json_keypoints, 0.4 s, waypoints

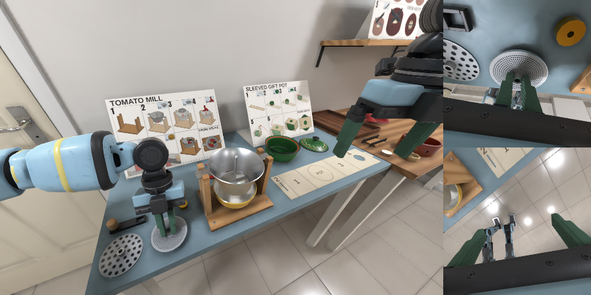R 462 -285 263, 0 0 -100, 0 -100 0, 110. L 433 140 29, -36 -10 -93, 25 -97 1, 15. Head 0 34. Camera 228 0 427, 83 0 -56, 0 -100 0
{"right": {"points": [461.4, -285.1, 382.9, 461.5, -220.0, 262.9, 461.6, -350.0, 262.9]}, "left": {"points": [476.2, 152.1, 140.3, 437.1, 123.0, 29.3, 428.4, 156.6, 28.9]}, "head": [0.001, 0.596]}

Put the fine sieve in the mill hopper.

{"right": {"points": [461.3, -285.1, 382.9, 461.4, -220.1, 262.9, 461.5, -350.1, 262.9]}, "left": {"points": [480.9, 114.4, 286.1, 442.1, 88.1, 175.2, 435.0, 106.8, 175.0]}, "head": [0.003, 0.594]}
